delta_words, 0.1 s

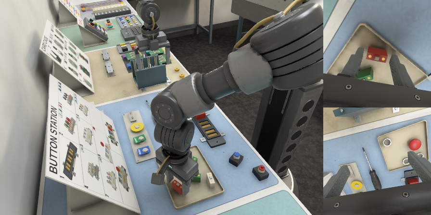R -66 446 848, 0 100 0, 95 0 31, 110. L 1 583 377, 0 100 0, -70 0 71, 50. Base. Camera 617, -5 62 78, 100 8 0

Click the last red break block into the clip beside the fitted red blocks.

R right 0 L down 5 near 1 tipaway 0
